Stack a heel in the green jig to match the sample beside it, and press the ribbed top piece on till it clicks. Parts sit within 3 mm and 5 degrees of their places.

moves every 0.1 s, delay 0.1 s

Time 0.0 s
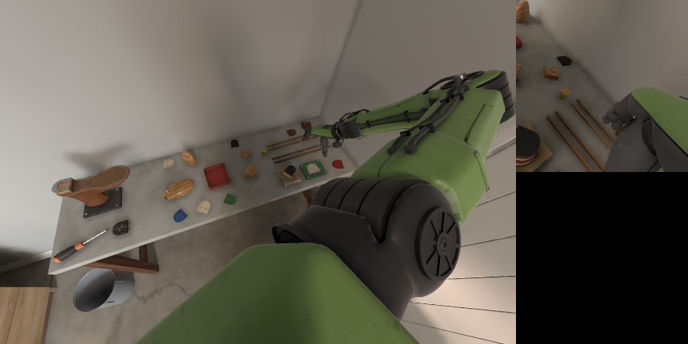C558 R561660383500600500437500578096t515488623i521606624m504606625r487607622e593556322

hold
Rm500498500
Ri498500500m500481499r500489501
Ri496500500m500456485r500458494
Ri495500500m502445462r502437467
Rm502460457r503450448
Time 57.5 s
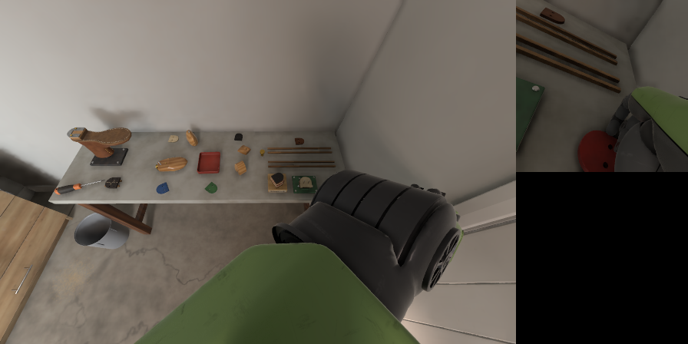C558 R592706356494600502530500596030t516516607i516578608m506543574r490540566e592603284

R500494500500501500500m500500497r500500497
R497489502500504499500t500504499i500496498m500500497r500500497
R494485503499508498500i501496498m500500497r500500497
R489483503499515496500t501505499i501495498m500500497r500500497
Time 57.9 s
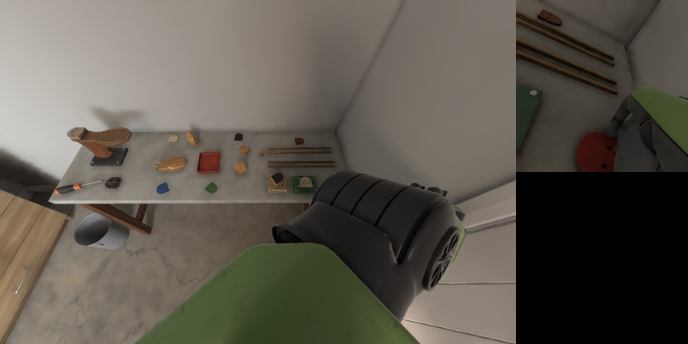C558 R592703357495600502534500594029t516516607i516577608m506544571r490540563e595599285

R484482503500521494500t501507498i501493498m500500497r500500497
R480479501501524494500t500508498i501492498m500500497r500501497
R478475499503526495500
R475473496504528496500t499509498i501491498m500500497r500501498
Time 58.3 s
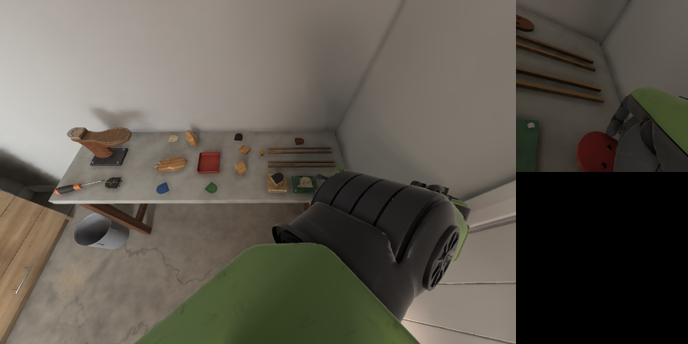C558 R586696358502600503557497582029t517517607i516577608m506544568r490541560e595599286

R472473492505529498500
R469477489506530501500t500509497i501490497m500500497r500501498
R467485487506532503500
R465497486505532506500
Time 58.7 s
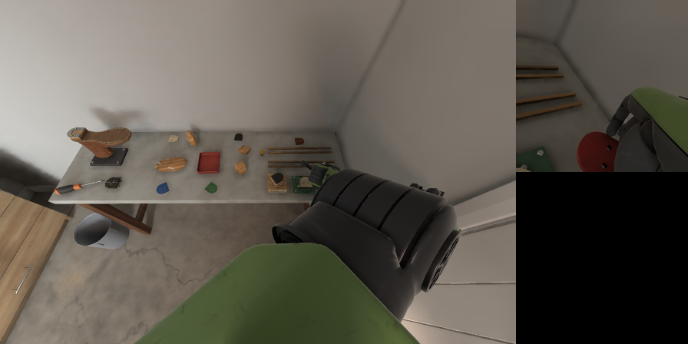C558 R574684355506599509586490550029t516517607i516578608m506544565r490542558e590604287

R465508485503529508500m500501499r500501499
R471512487501523506500
R478511490500517504500
R488507495500509503500
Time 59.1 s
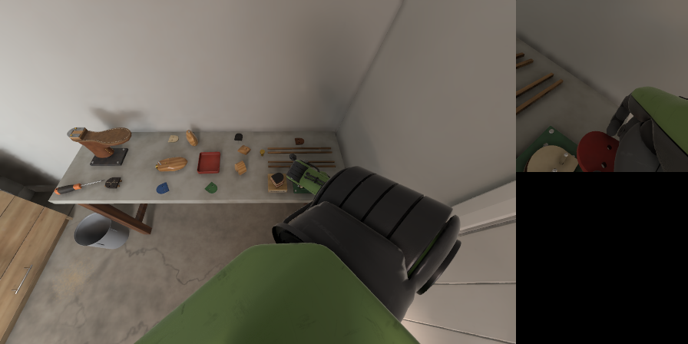C558 R560686350502599513600497509029t517517607i516578608m506544563r490543556e577617285

R496503498
hold
hold
R500500505
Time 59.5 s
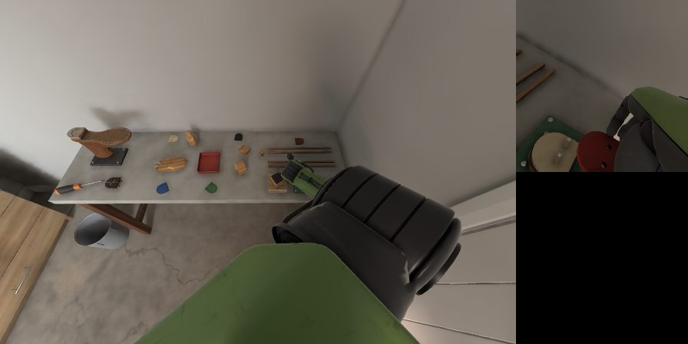C558 R557687348500599513600500501029t517517607i516578608m506545563r490543556e573619285

R500501511500500500500
R500501518
R500502521
R500503519
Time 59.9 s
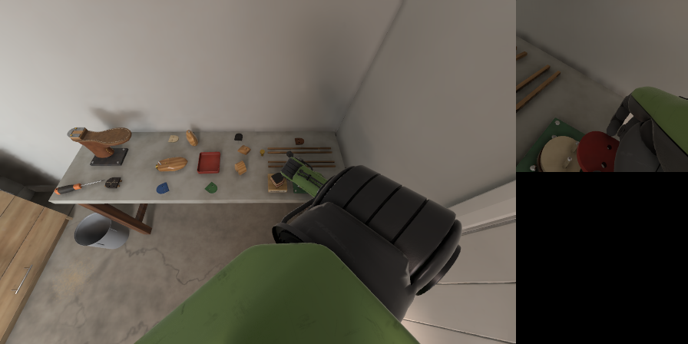C558 R557688353500599513600499501029t517517607i516578608m506545563r490543556e571619288

R500504515
R500505510499500500500
R500506505
R501505501500500501500
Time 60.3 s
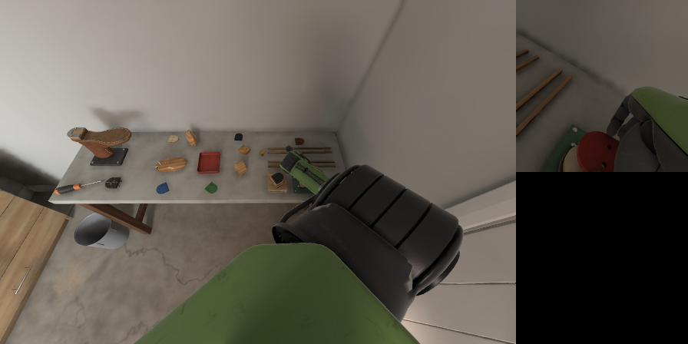C558 R556690360500599512600500501029t517517607i516578608m506545563r490543556e566620293

R501504500t498508497i502490497
R500503500
R499503500
R500505500
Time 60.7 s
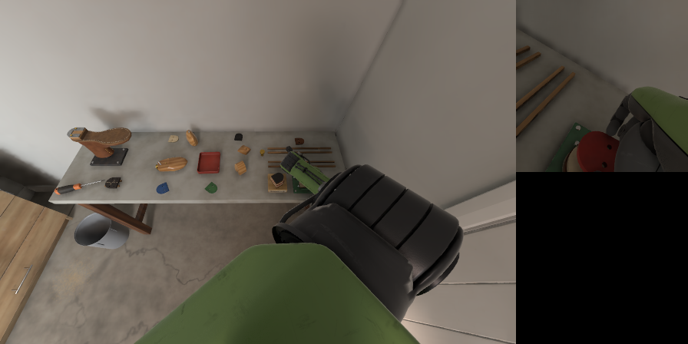C558 R557692360499599512600501501029t516518607i516578608m506545563r490543556e566620293

R500507500499500501500
R499509500
R499511500500500502500
R500511500
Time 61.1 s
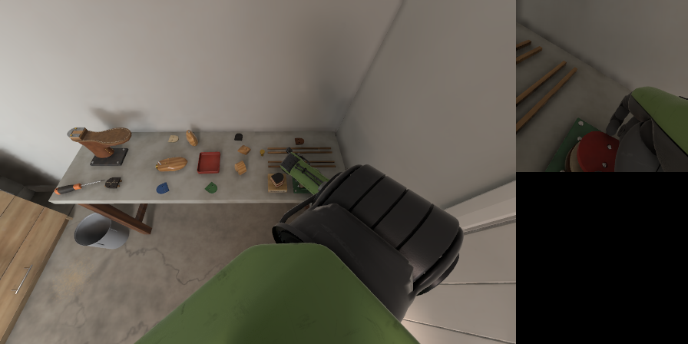C558 R556695360498599511600502501029t515518607i517578608m506545563r490543556e565621293

R500509500500500501500
R500505500
R500502500
hold
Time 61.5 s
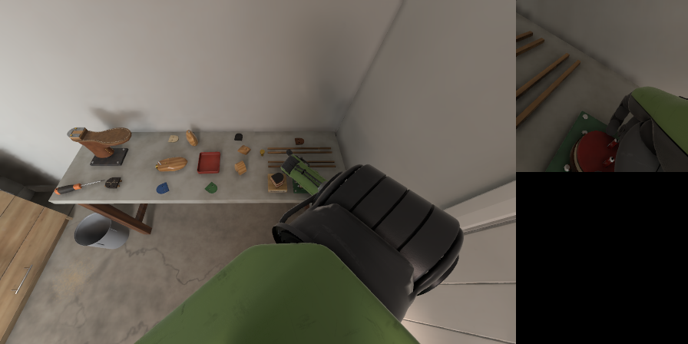C558 R556698360496599511600504501029t515518607i517578608m506545563r490543556e563622293

hold
Rt500504499i500494499
R500500500t500501500i500499500
R500497500t500499500i500502502
R499493500500500499500t500497502i500503505
R499485500500499498500t499495504i500505507m500500501
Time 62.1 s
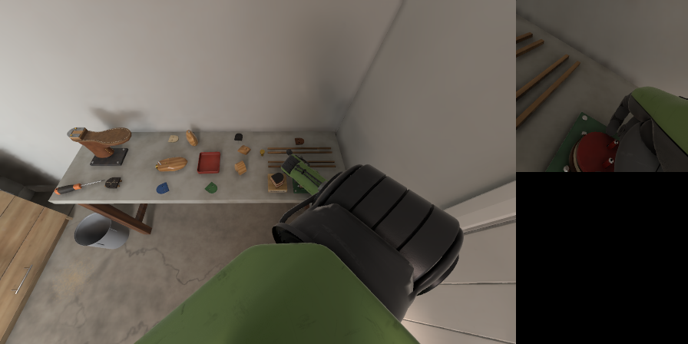C558 R557698360497599511600503501030t515517607i516579609m506545563r490543556e564622293

R502477500502498497500t499494506i499502504m500499505r500498504
R512472502505489497500t500496504i499501501m500500506r500497506
R523470504507479496500m500500506r500497507
R531471504507474495500m500500506r500499506
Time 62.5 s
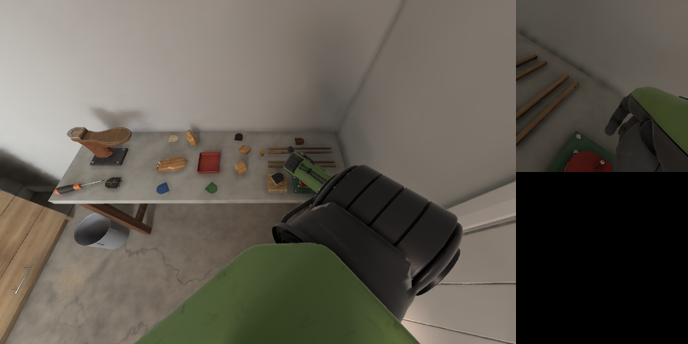C558 R562686361500599517599497517038t515511613i515583614m506544569r490540562e577615290

R533475503505473494500m500499505
R527481502502478494500
R518487502500485494500r500500501
R509494501500492497500
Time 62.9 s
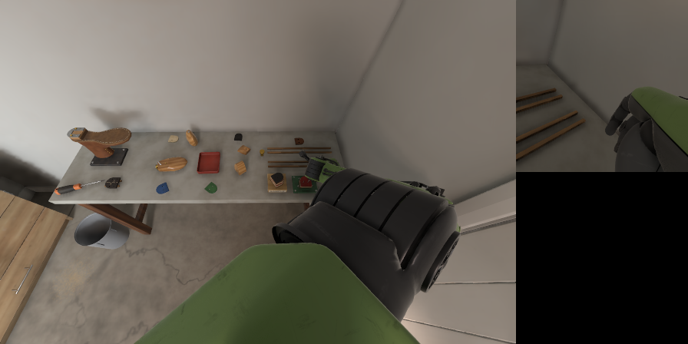C558 R573677363502598521587488547037t515511613i515583614m506543574r490540565e593599290

R503498500
hold
hold
hold
B505500505
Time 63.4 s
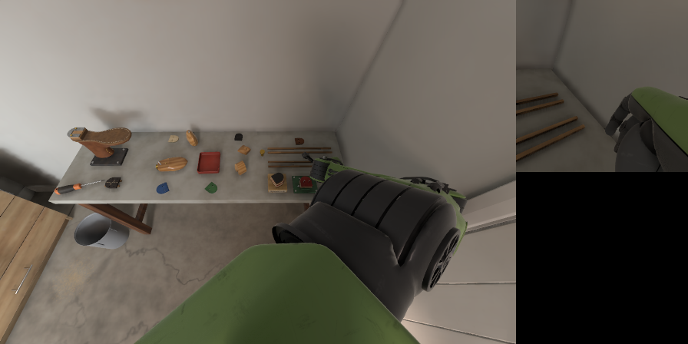C558 R574677362502598521586487549037t515511613i515583614m506543574r490540566e594597291

B514500514
B524501526
R496501504499500499500 B533501537
B542502545
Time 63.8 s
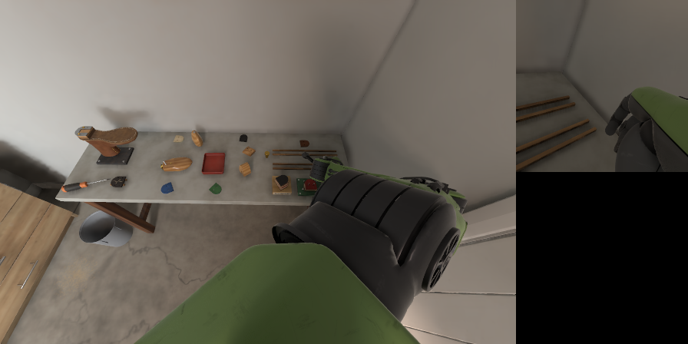C558 R574677363502598522586488549037t515511613i515583614m506543574r490540566e593598292

B549502553
B556503559
B561504565
B565504569
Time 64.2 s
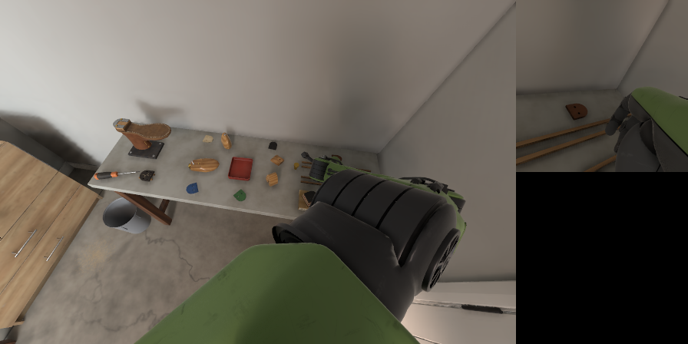C558 R574677363502598521586487549037t515511613i515583614m506543574r490540566e589598296

R497500501 B567504570
R498499500 B568505572
B568505573
B567505569
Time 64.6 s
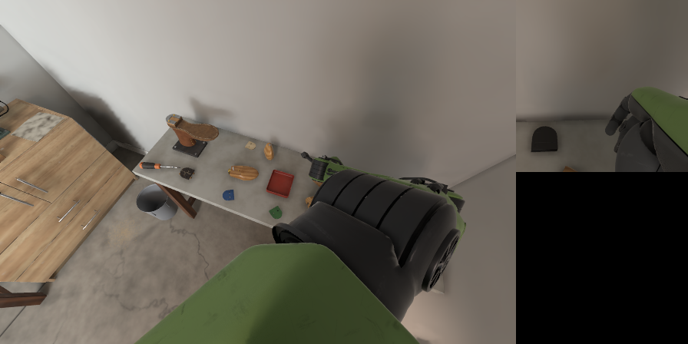C558 R574677363502598521586487549037t515511613i515583614m506543574r490540566e594598290

B563504564
B558504560
B552503554
B545503547
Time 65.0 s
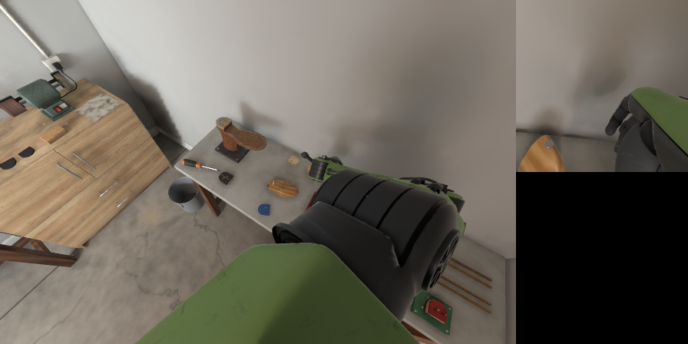C558 R574677362503598521586487549037t515511613i515583614m506543574r490540566e591598293

B537502539
R501499498 B528502528
B519501518
R503499497 B509501508
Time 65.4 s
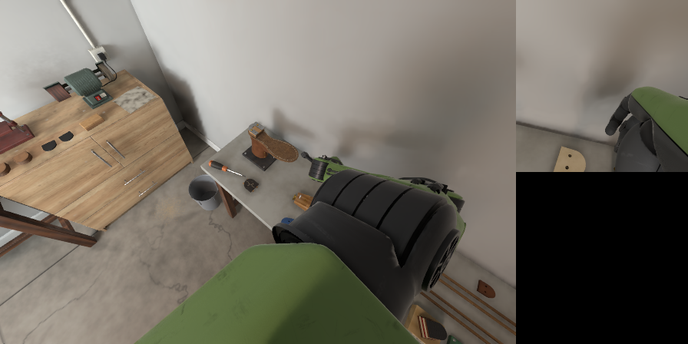C558 R574677362503598520586487549037t515511613i515583614m506543574r490540566e595598290

B502501506
B499501511
B499501515
R499500501
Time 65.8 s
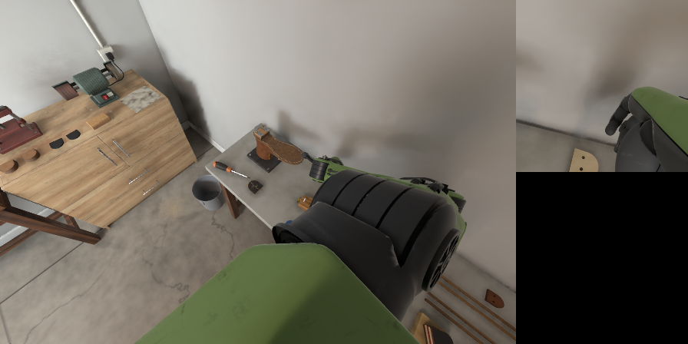C558 R574677363503598521586487549037t515511613i515583614m506543574r490540566e594598291

hold
hold
hold
hold
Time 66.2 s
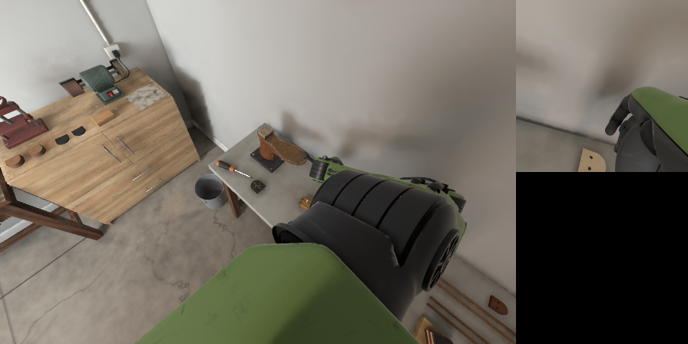C558 R574677362503598521586487549037t515511613i515583614m506543574r490540566e594598290

hold
hold
R508506499500497501500 B500500500
R519513498500494502500
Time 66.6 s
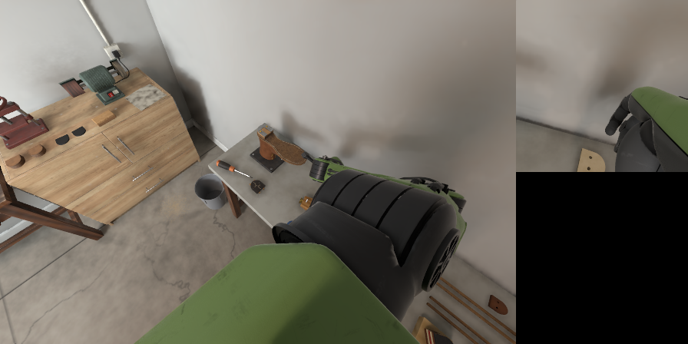C558 R574677363503598521586487549037t515511613i515583614m506543574r490540566e594598290

R531519496500492505500
R537521495500491507500
R533518496499492507500
R523511497499495505500
